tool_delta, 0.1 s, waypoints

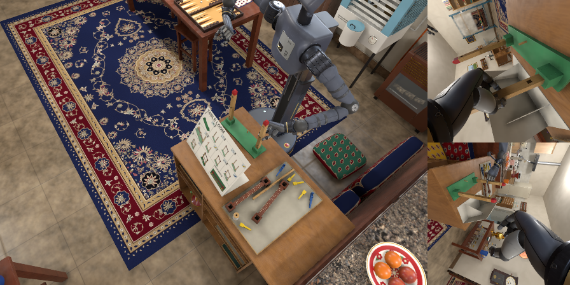R 74 1069 1290, -64 57 -52, 63 0 -78, 30, tips 15 16 124, 15 78 125, 6 43 74, -10 40 66, -21 39 60. L 330 1333 811, -74 37 -56, 59 -2 -81, 8, tips 15 -30 124, 15 -61 125, 7 -45 63, -10 -43 56, -22 -42 51. Base. Camera 1499, 4 87 50, 100 -4 0

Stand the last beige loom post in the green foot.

R500500500500500499501t499499500i500500500m500500500r500500500l500500500 L502500501500500499492t501474490i505526489m500500500r500500500l500500500 B500500500
